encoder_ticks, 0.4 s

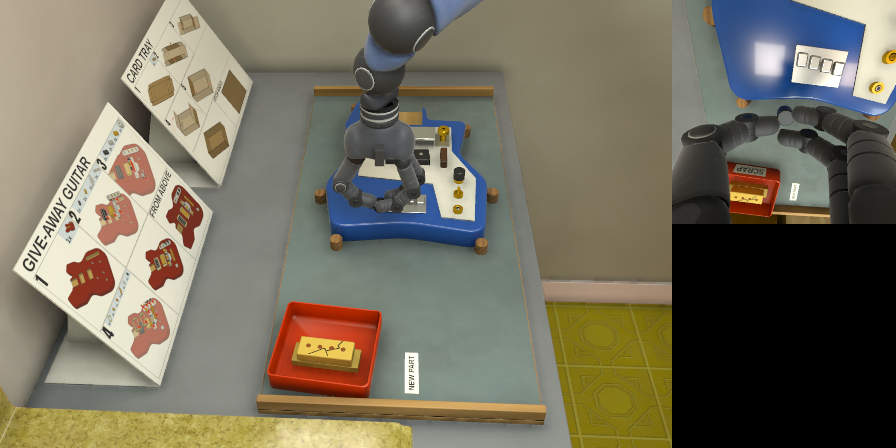R joints 121 27 -121 101 -70 24 -37, 785 -128 107, 0 0 -100, -95 -31 0, 5, tips 0 -17 159, 15 18 161, -15 3 158. Torso joints 545. Base. Camera 490 762 911, 29 -68 -67, -93 -35 -5
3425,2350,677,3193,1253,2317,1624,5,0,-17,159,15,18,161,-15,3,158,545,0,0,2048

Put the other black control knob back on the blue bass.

3458,2442,668,3313,1244,2294,1631,0,0,-11,156,15,11,158,-15,4,158,545,0,0,2048
